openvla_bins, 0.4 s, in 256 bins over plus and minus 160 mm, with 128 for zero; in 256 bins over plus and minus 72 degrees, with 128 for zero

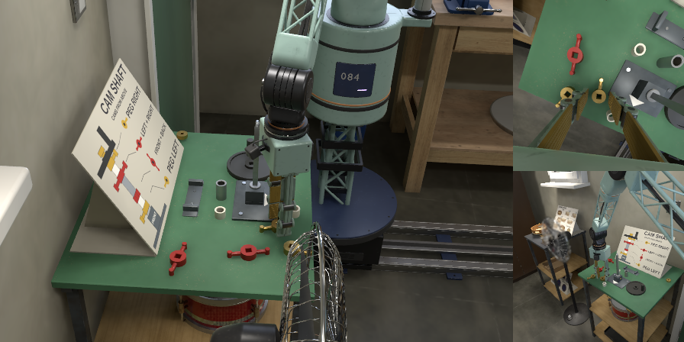R 53 107 1463, -3 81 59, -26 -57 78, 54. Camera 979, 3 -81 -59

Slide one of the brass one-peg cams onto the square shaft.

128 128 128 128 128 128 0
